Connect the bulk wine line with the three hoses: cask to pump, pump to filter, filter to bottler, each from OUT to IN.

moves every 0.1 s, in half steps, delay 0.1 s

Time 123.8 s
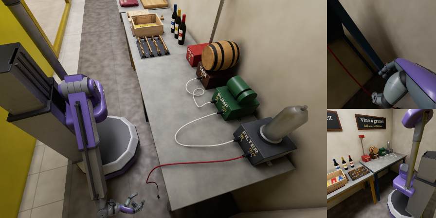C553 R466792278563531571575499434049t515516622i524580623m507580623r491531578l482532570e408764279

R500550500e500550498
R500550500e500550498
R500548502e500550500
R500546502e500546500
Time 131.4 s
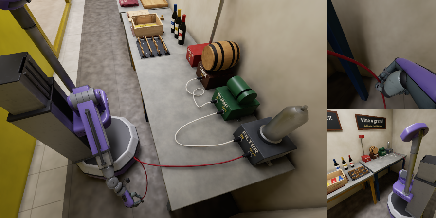C553 R469784276566574515522500402000t516541623i523557622m509554625r492529564l483531556e418737315

hold
R500500502m497483492
hold
hold
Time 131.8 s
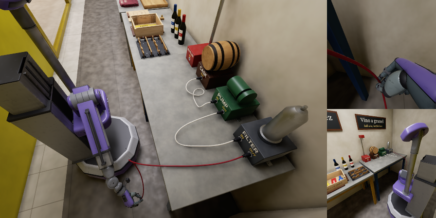C553 R469784276566574515522500402000t514541623i523556621m505554625r492529564l483531556e418737315

hold
hold
hold
hold
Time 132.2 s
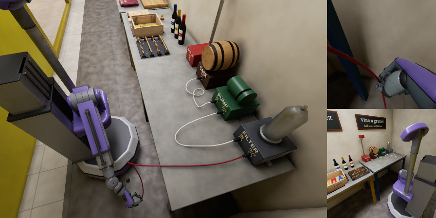C553 R469784276566574515522500402000t514541623i523555621m505554625r492529564l483531556e418737315

hold
hold
hold
hold
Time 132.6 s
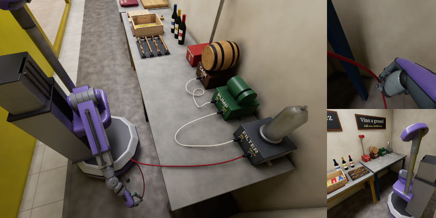C553 R469784276566574515522500402000t514541623i523556621m505554625r492529564l483531556e418737315

hold
hold
hold
hold
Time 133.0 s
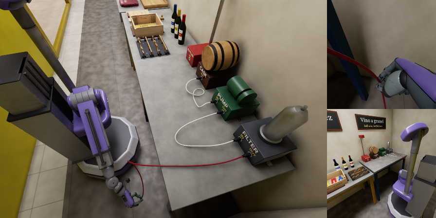C553 R469784276566574515522500402000t514541623i523556621m505554625r492529564l483531556e418737315

hold
hold
hold
hold
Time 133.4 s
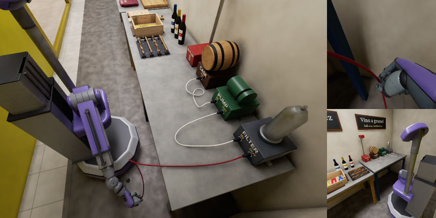C553 R469784276566574515522500402000t514541623i523555621m505554625r492529564l483531556e418737315

hold
hold
hold
hold
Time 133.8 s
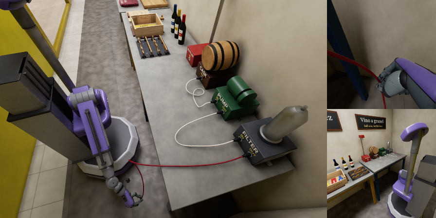C553 R469784276566574515522500402000t514541623i523555621m505554625r492529564l483531556e418737315

hold
hold
hold
hold
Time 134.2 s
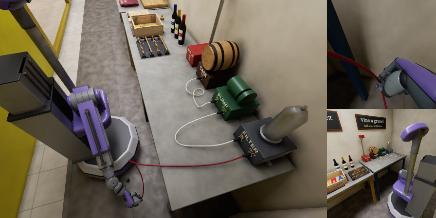C553 R469784276566574515522500402000t514541623i523555621m505554625r492529564l483531556e418737315

hold
hold
hold
hold
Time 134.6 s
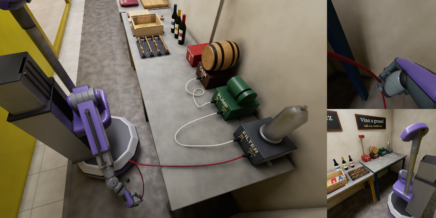C553 R469784276566574515522500402000t514541623i523555621m505554625r492529564l483531556e418737315

hold
hold
hold
hold
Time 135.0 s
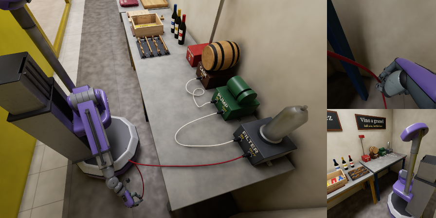C553 R469784276566574515522500402000t514541623i523555621m505554625r492529564l483531556e418737315

hold
hold
hold
hold
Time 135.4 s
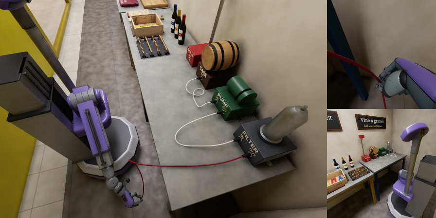C553 R469784276566574515522500402000t514541623i523555621m505554625r492529564l483531556e418737315

hold
hold
hold
hold
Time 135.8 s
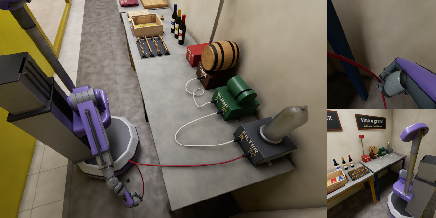C553 R469784276566574515522500402000t514541623i523555621m505554625r492529564l483531556e418737315

hold
hold
hold
hold
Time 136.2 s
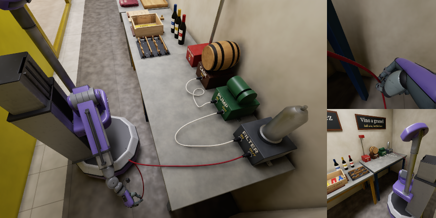C553 R469784276566574515522500402000t514541623i523555621m505554625r492529564l483531556e418737315

hold
hold
hold
hold
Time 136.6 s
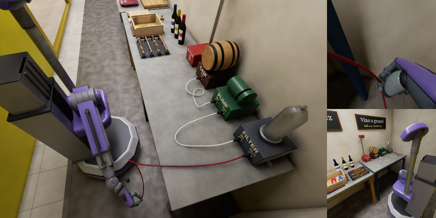C553 R469784276566574515522500402000t514541623i523555621m505554625r492529564l483531556e418737315

hold
hold
hold
hold
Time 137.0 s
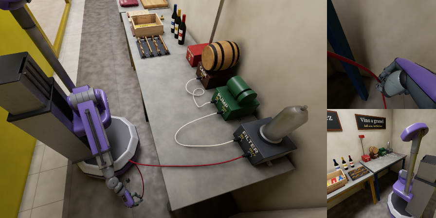C553 R469784276566574515522500402000t514541623i523555621m505554625r492529564l483531556e418737315

hold
hold
hold
hold
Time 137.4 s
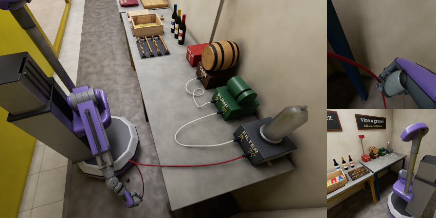C553 R469784276566574515522500402000t514541623i523555621m505554625r492529564l483531556e418737315

hold
hold
hold
hold
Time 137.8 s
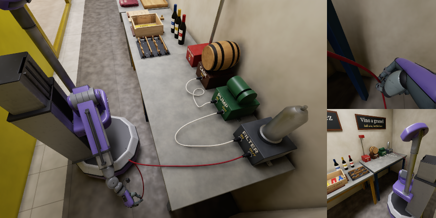C553 R469784276566574515522500402000t514541623i523555621m505554625r492529564l483531556e418737315

hold
hold
hold
hold
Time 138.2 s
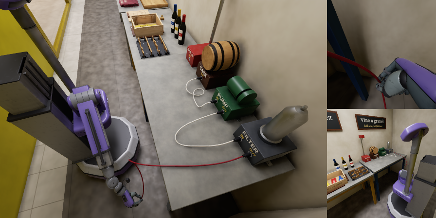C553 R469784276566574515522500402000t514541623i523555621m505554625r492529564l483531556e418737315

hold
hold
R500496500
R500490500
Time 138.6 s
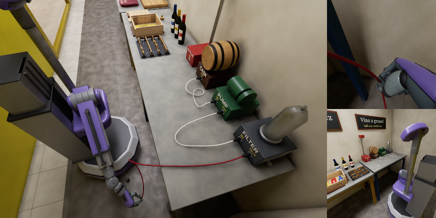C553 R469784276566574515522500402000t514541623i523555621m505554625r492529564l483531556e418737315

R500484500e502484500
R500476502e500476500
R500468502e500468500
R500464500e502464500
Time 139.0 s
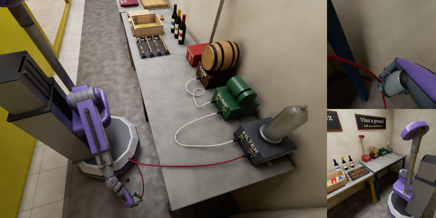C553 R469780276566574515522500402000t514541623i523555621m505554625r492529564l483531556e418734315

R500456500e502456500
R500450500e502450500
R500444502e500444502
R500438500e500440502
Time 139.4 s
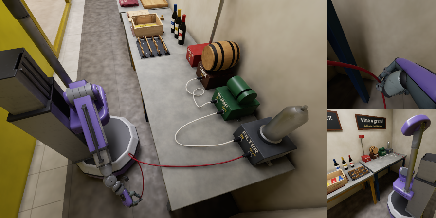C553 R469771276566574515522500402000t514541623i523555621m505554625r492529564l483531556e418726315

R500438500e500440502
R500446500e500448500
R500450500e502450500
R500452500e502452500
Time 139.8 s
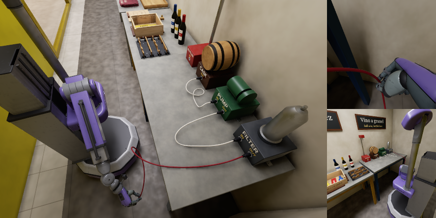C553 R469760276566574515522500402000t514541623i523555621m505554625r492529564l483531556e418714316

R500450500e500452500
R500450502e500452502
R500450502e502450502
R500450500e502450500
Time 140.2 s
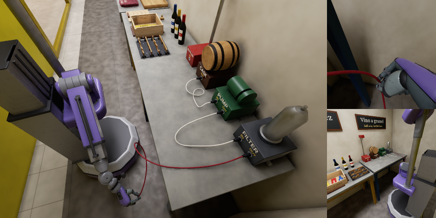C553 R469750276566574515522500402000t514541623i523555621m505554625r492529564l483531556e418705316

R500450500e502450500
R500448500e502448500
R502450502e502452502
R502450502e502450500
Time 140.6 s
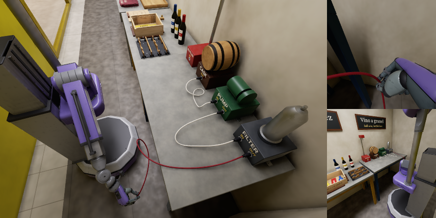C553 R469740276566574515522500402000t514541623i523555621m505554625r492529564l483531556e418695316

R500452500e500452500
R500450500e500450500
R500448500e500448500
R500446502e500448502
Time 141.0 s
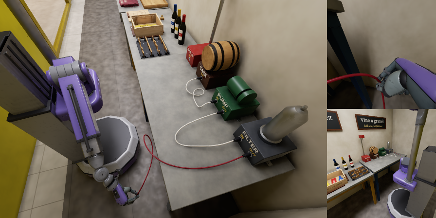C553 R469731276566574515522500402000t514541623i523555621m505554625r492529564l483531556e418685315

R500448502e500448502
R500448502e500448500
R500448500e500448500
R500450500e500450500
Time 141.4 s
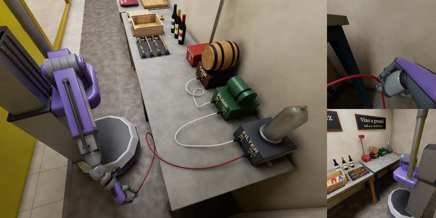C553 R469721276566574515522500402000t514541623i523555621m505554625r492529564l483531556e418675316

R500450500e500450500
R500452502e500452500
R500450502e502450500
R500454500e502454500
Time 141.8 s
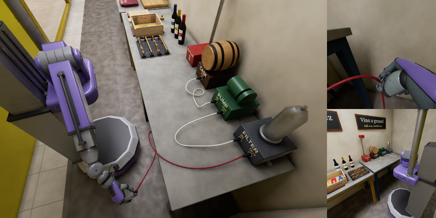C553 R469711276566574515522500402000t514541623i523555621m505554625r492529564l483531556e418665316

R500452500e502454500
R500456500e500458500
R500458502e500460502
R502458502e502458500
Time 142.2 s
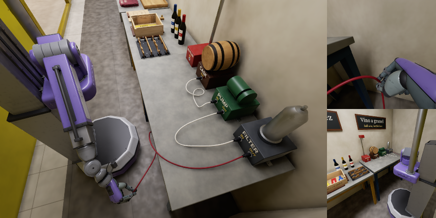C553 R469702276566574515522500402000t514541623i523555621m505554625r492529564l483531556e418656316

R502456502e502456500
R500452500e502452500
R500452500e500452500
R500454500e500452500
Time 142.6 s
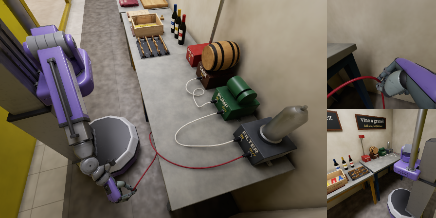C553 R469694276566574514522500402000t514541623i523555621m505554625r492529564l483531556e418648316

R500458502e500458500
R500466502e500464500
R500474502
R500480500e500482500
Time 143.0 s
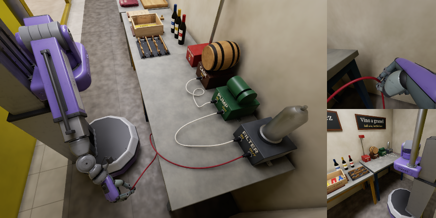C553 R469686276566574515522500402000t514541623i523555621m505554625r492529564l483531556e418639315

hold
R500492502
hold
hold
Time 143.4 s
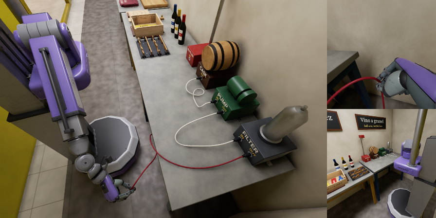C553 R469684276566574515522500402000t514541623i523555621m505554625r492529564l483531556e418637315

hold
hold
hold
hold
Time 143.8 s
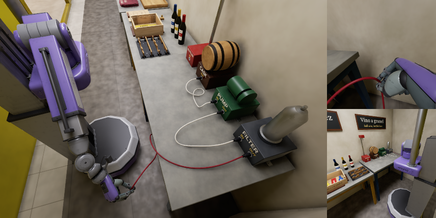C553 R469684276566574515522500402000t514541623i523555621m505554625r492529564l483531556e418637316

hold
hold
hold
hold
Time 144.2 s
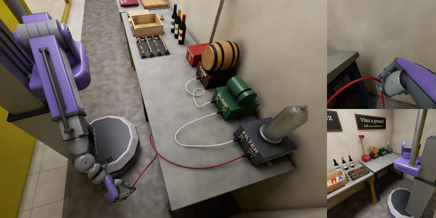C553 R469684276566574515522500402000t514541623i523555621m505554625r492529564l483531556e418637316

R502482500500504502500
R502460500500506506500
R502430498498510510500
R504404496498512512500
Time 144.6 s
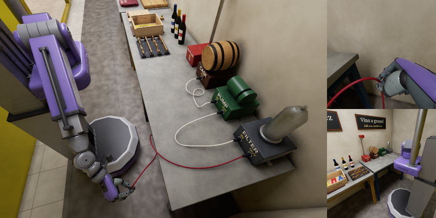C553 R469680276564576513519500402000t514541623i523555621m505554625r492529564l483531556e419634316

R504386496498514514500
R506376494498516516500
R514374490498518516500
R522376484498518516500
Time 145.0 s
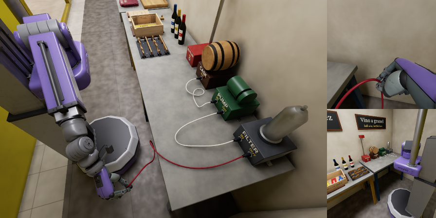C553 R469657275557582506509500400000t514541623i523555621m505554625r492529564l483531556e423614320

R530378490498518516500
R538380504500518516500
R548390525500516516500
R558400545500516514500
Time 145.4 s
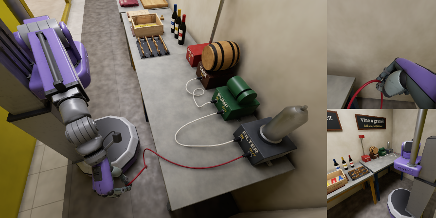C553 R475634274548588499497501400000t514541623i523555621m505554625r492529564l483531556e433592322

R569418567500514512500
R573436581500512508500
R579454595500508506500
R577470603502506504500
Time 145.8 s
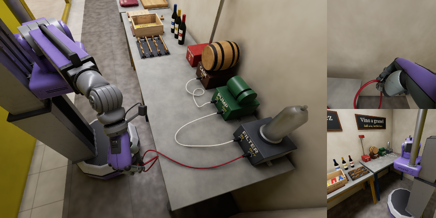C553 R488619287540591495488500401000t514542623i523555621m505554625r492529564l483531556e448577333

R575478611502506504500
R569482613502506502500
R563482619502506502500
R557484623502504502500
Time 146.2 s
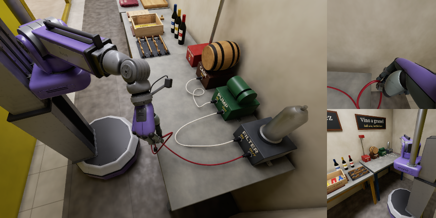C553 R503614308538592493483500401000t514542623i523555621m505554625r492529564l483531556e462572350

R547484628502504502500
R539484626502504502500
R531486626502506502500
R525488626502506502500
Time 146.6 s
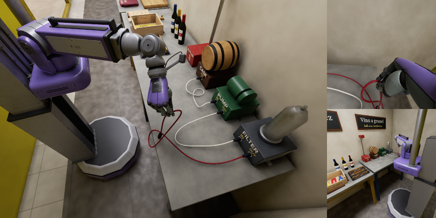C553 R512611333536593491479499402000t514542623i523555621m505554625r492529564l483531556e471570370

R517490626504506502500
R509492624504506502500
R505494624502506502500
R503496622502506502500
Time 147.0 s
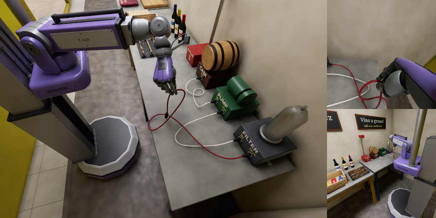C553 R515609358535593490474499403000t514542623i523555621m505554625r492529564l483531556e476567390

R507498622502506502500
R513500622504506502500
R515504624504506502500
R513506622502508500500
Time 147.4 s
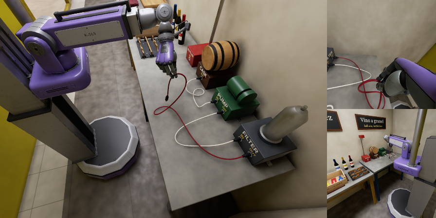C553 R516608382534593488469499405000t514542623i523555621m505554625r492529564l483531556e479567410

R507506622502508500500
R503508622502508500500
R501508624502506500500
R501510622502506500500
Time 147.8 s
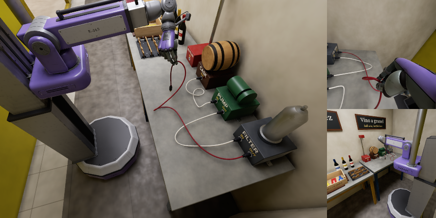C553 R518609406534593486464499407000t514542623i523556621m505554625r492529564l483531556e484567431

R501510622504508500500
R501510622504508500500
R503508622504506498500
R501510624504504498500
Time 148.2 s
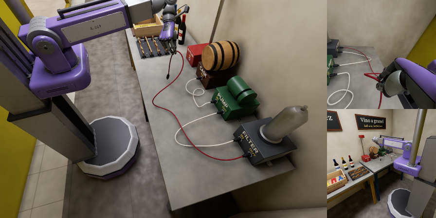C553 R518611431534593484459500409000t514542623i523556621m505554625r492529564l483531556e487568451

R501510620506502494500
R501510618508498492500
R501508614510498492500
R499508606510498492500
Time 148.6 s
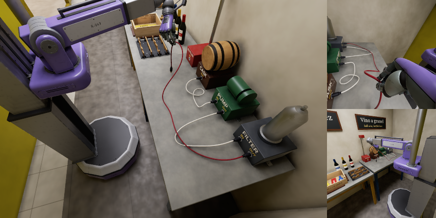C553 R518612455538591486458504410000t514542623i523556621m505554625r492529564l483531556e487569472

R501506580508500494500
R501506552506500496500
R500502526
hold
